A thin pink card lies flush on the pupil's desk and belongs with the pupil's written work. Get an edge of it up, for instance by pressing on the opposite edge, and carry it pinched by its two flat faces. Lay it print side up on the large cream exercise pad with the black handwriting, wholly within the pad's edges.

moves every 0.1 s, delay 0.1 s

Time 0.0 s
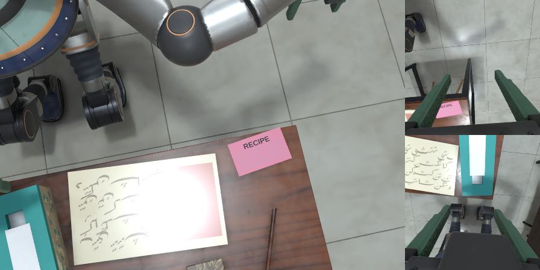C578 R411678261500600500402500480080e342630278 L556698354501600501598499521080e495648318

hold
L501502498499502499500
L503506494498504497500
L506510489497506494500
L508513486495508492500
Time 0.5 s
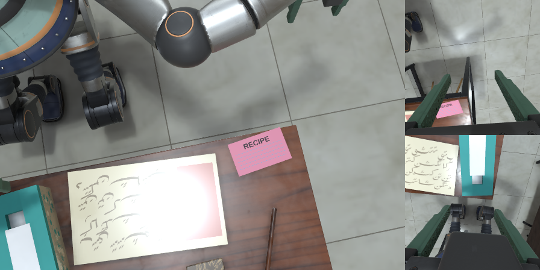C578 R411678261500600500402500480080e342630278 L557700353504600499599496516080e495648317

L508515483494510491500
L509516481493512490500
L508516479493512489500
L507515478493512489500
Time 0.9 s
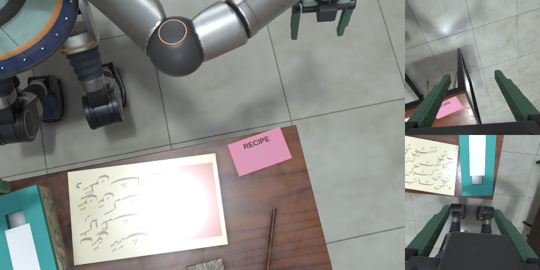C578 R411678261500600500402500480080e342630278 L561708344519597486598481499080e491649313

L506514477493512490500
L505513476493513490500
L503512476493513489500
L502510476493512489500
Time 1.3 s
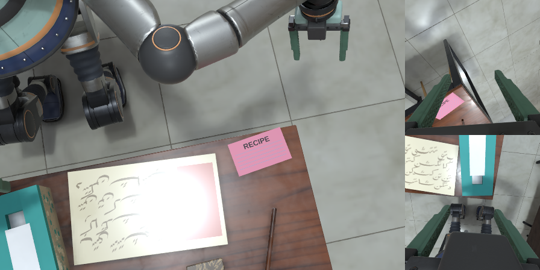C578 R411678261500600500402500480080e342630278 L563713335528592473593467485080e489650311

L501509476493512489500
L499509475492513489500
L497507476493512489500
L496506476493512490500
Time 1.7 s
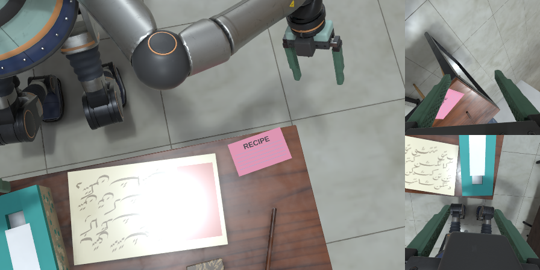C578 R411678261500600500402500480080e342630278 L563717324536583457582450473080e486650309

L495506475493513490500
L493505476493513489500
L490504476492513489500
L489504477492512489500
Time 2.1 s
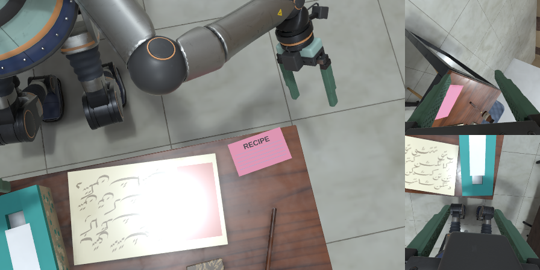C578 R411678261500600500402500480080e342630278 L561719313539571442567434465080e485652308

L488504478493512490500
L487503478493513490500
L485502479493513489500
L483502480493512489500
